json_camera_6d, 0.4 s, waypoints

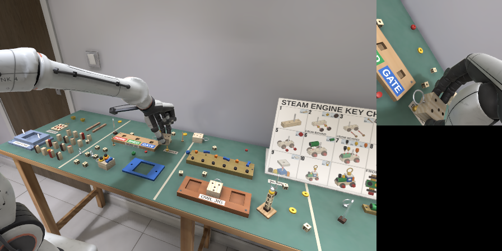R -106 45 875, 30 85 44, 13 -49 86, 40, tips 21 35 177, 34 96 178, 9 97 178, -14 61 79, -31 60 72. Camera 530, 2 -89 -45
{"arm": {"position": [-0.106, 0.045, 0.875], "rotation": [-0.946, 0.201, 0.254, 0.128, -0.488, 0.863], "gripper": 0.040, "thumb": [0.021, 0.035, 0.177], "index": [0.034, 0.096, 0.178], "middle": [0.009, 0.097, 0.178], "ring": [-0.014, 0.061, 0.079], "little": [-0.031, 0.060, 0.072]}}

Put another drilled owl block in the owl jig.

{"arm": {"position": [-0.035, 0.078, 0.810], "rotation": [-0.789, 0.033, 0.613, 0.551, -0.403, 0.730], "gripper": 0.026, "thumb": [0.022, 0.049, 0.174], "index": [0.032, 0.090, 0.177], "middle": [0.008, 0.091, 0.176], "ring": [-0.015, 0.060, 0.079], "little": [-0.031, 0.059, 0.072]}}
